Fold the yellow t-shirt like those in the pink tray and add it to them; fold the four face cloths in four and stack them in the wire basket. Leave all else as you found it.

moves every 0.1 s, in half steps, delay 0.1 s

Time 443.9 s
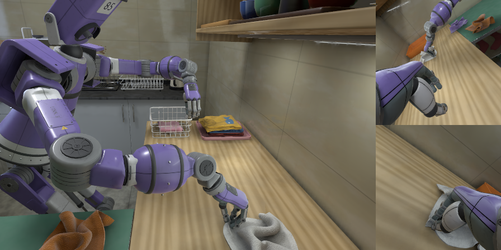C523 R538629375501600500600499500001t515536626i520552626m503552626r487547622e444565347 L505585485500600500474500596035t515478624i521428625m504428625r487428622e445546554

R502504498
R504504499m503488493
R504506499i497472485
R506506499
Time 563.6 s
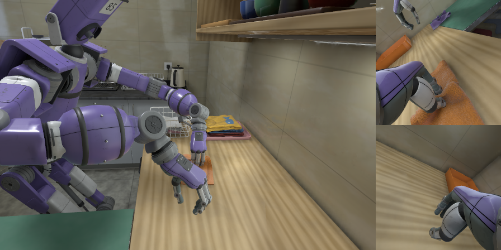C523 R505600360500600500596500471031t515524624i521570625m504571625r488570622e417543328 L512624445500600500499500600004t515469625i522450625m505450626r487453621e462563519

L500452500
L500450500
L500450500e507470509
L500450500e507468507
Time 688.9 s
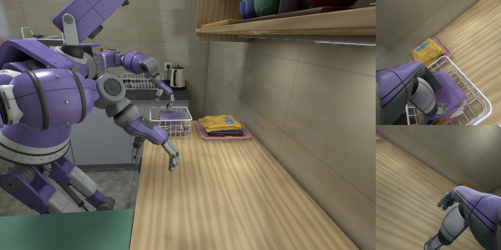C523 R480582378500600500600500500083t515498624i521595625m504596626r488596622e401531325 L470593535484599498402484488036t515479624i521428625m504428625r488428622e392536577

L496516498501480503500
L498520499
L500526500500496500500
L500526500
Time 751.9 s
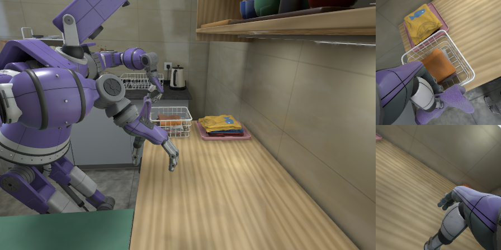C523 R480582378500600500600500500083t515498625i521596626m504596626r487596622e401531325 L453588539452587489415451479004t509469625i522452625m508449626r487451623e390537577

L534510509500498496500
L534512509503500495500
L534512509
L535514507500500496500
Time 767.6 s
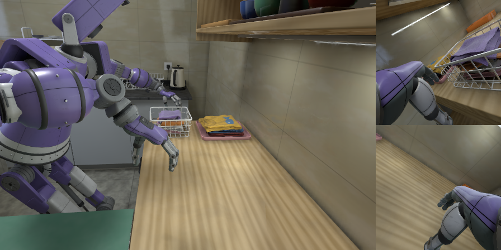C523 R480582378500600500600500500083t515498625i521596626m504596626r487596622e401530325 L479614593534591478423541550083t515502624i521404626m504404625r488404622e395550576

L496474500
L496472498501498503500
L495474497503498504500e479482505
L496474495503498504500e478488502
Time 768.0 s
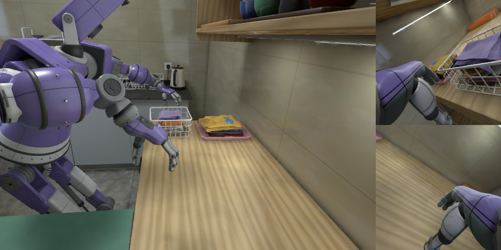C523 R480582378500600500600500500083t515498625i521596626m504596626r487596622e401530325 L479609593532592480421538549083t515502624i521404626m504404625r488404622e393546577

L494466494502498505500
L495458497503496504500
L491464500503496504500
L489452499504494505500
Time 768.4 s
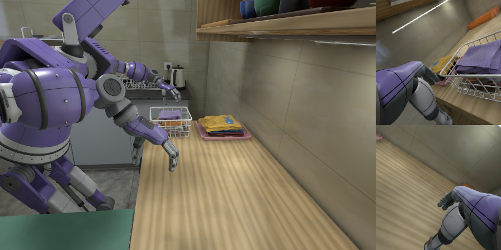C523 R480582378500600500600500500083t515498625i521596626m504596626r487596622e401530325 L477602592529594482419534548083t515502624i521404626m504404625r488404622e387545577

L485442494505494507500
L481436492504492509500
L481434489505490512500
L480438487505490512500
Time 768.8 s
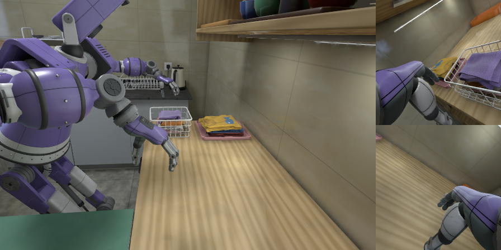C523 R480582378500600500600500500083t515498625i521596626m504596626r487596622e401530325 L474590591525596487415528544083t515502624i521404626m504404625r488404622e380548576

L476438485505490512500
L474440481505490512500
L472444476505490512500e477492496
L474450477505492512500
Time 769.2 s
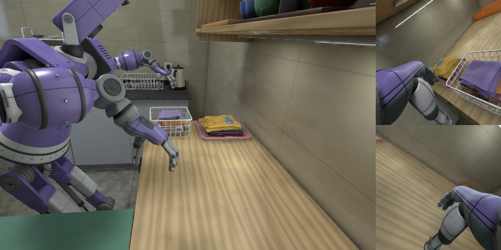C523 R480582378500600500600500500083t515498625i521596626m504596626r487596622e401530325 L468577587517598493410518539083t515502624i521404626m504404625r488404622e374549574

L476458478503494511500
L480464482502494508500
L484476487502496505500
L490486492
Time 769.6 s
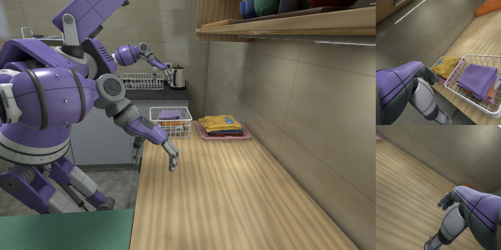C523 R480582378500600500600500500083t515498625i521596626m504596626r487596622e401531325 L463568583510599497407511534083t515502624i521404626m504404625r488404622e371547574

L497494496499500502500
hold
hold
hold
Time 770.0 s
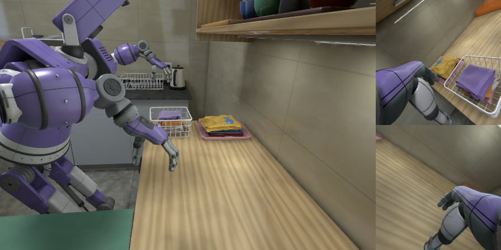C523 R480582378500600500600500500083t515498625i521596626m504596626r487596622e401531325 L462567582509599496406510534083t515502624i521404626m504404625r488404622e371547574

hold
hold
hold
hold
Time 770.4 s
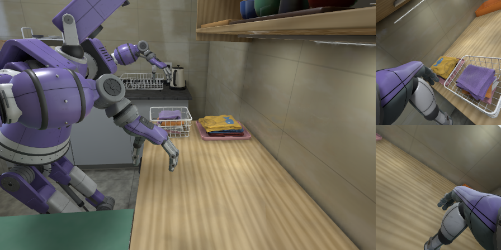C523 R480582378500600500600500500083t515498625i521596626m504596626r487596622e401531325 L462567582509599496406510534083t515502624i521404626m504404625r488404622e371547574

hold
hold
hold
hold
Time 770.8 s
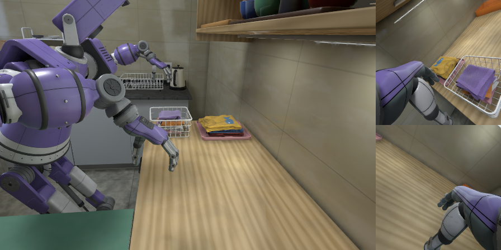C523 R480582378500600500600500500083t515498625i521596626m504596626r487596622e401531325 L462567582509599496406510534083t515502624i521404626m504404625r488404622e371547574

done
